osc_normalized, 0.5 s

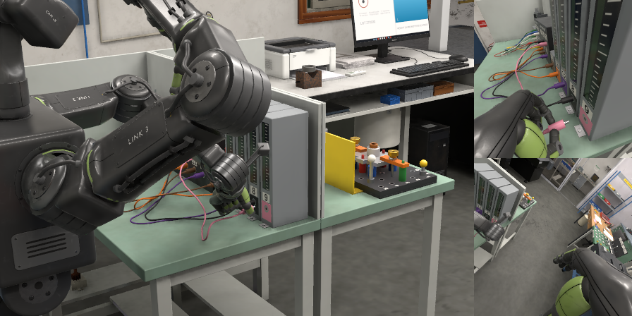R 302 -168 440, 0 0 -100, 100 0 0, 96, tips 15 -12 123, 21 106 124, 4 106 125, -13 107 122, -28 104 102. L 583 165 49, 50 3 -87, 3 -100 -2, 2, tips 18 -34 107, 18 -57 109, 7 -45 63, -10 -43 56, -22 -42 51. Base. Camera -257 -1180 710, 49 81 -31, 85 -53 -3

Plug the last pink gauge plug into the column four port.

[0.000, 0.000, 0.000, 0.000, 0.000, 0.000, -1.00, 0.000, 0.000, 0.000, 0.000, 0.000, 0.000, 0.000, 0.000, 0.000, 0.000, 0.000, 0.000, 0.000, 0.000, 0.000, 0.098, -0.008, -0.048, 0.005, 0.002, -0.034, 1.00, -0.007, 0.029, 0.019, -0.009, -0.030, 0.017, 0.000, 0.000, 0.000, 0.000, 0.000, 0.000, 0.000, 0.000, 0.000, 0.000, 0.000, 0.000]
